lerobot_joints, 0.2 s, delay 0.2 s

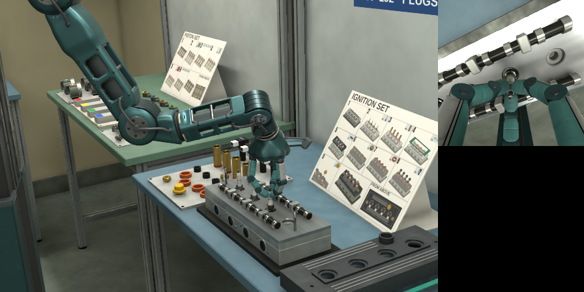R joints 15 21 82 36 -86 115, 523 -50 114, -1 0 -100, -60 -80 1, 6, tips 0 -12 150, 9 5 150, -10 6 151. Torso joints 845. Base. Camera 180 -1392 715, 16 93 -33, 98 -18 -6
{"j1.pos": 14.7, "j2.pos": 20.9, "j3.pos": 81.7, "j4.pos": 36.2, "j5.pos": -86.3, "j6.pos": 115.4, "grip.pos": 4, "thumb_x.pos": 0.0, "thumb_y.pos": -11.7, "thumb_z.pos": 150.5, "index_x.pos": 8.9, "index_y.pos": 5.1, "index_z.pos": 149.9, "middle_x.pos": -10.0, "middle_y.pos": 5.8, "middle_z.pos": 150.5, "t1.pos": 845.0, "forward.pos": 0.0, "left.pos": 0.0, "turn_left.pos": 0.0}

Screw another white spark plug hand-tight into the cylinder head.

{"j1.pos": 8.5, "j2.pos": 13.9, "j3.pos": 92.2, "j4.pos": 9.9, "j5.pos": -67.1, "j6.pos": 164.9, "grip.pos": 0, "thumb_x.pos": 0.0, "thumb_y.pos": -7.5, "thumb_z.pos": 148.4, "index_x.pos": 2.9, "index_y.pos": 1.6, "index_z.pos": 146.6, "middle_x.pos": -3.8, "middle_y.pos": 2.2, "middle_z.pos": 147.0, "t1.pos": 845.1, "forward.pos": 0.0, "left.pos": 0.0, "turn_left.pos": 0.0}
